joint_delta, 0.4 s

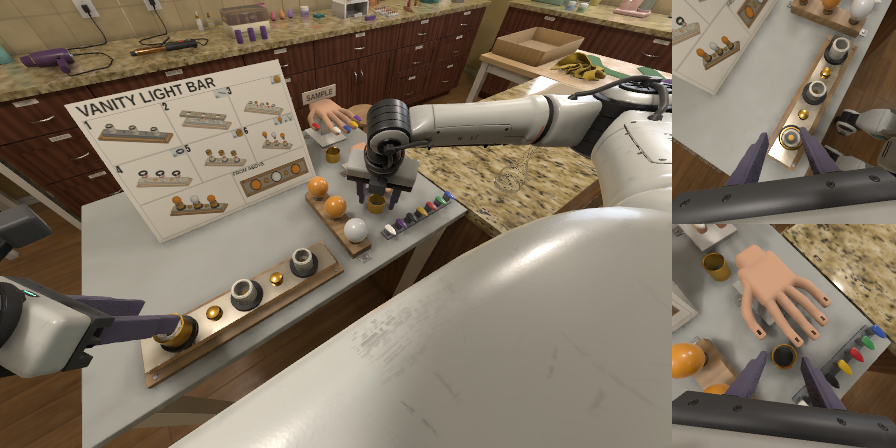R joints 79 66 -87 122 -118 91 105, 434 -349 898, 23 -26 -94, -75 -66 0, 63. L joints 78 55 -73 134 -99 82 26, 378 133 966, 22 -26 -94, -78 -62 -1, 57. Torso joints 370. Base. Head -32 52. Camera 134 -40 1332, 53 -33 -78, -53 -85 0

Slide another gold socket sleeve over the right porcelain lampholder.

R490500496477489483489476 L556460489420495573622500 T498 B500500500
